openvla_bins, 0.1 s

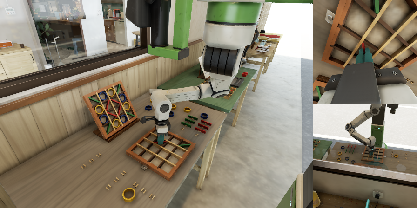R 21 195 898, -2 86 51, 15 50 -85, 6. Base. Camera 650, 2 -86 -51

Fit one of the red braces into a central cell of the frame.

128 128 128 128 128 128 43 128 128 128
